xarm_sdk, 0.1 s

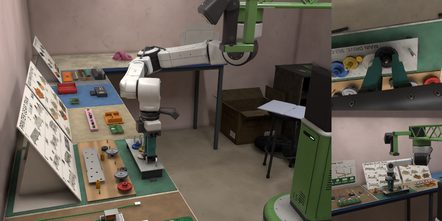R 682 140 75, 0 0 -100, -20 98 0, 22. Base. Camera 806 1259 626, -15 -93 -34, -99 15 2
arm.set_servo_cartesian([681.7, 139.9, 74.6, 179.8, 0.2, -168.3])
arm.set_gripper_position(200)
base.move(0.0, 0.0, 0.0)

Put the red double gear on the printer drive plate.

arm.set_servo_cartesian([694.2, 157.9, 90.2, 180.1, 0.1, -170.3])
base.move(0.1, 0.0, 0.0)
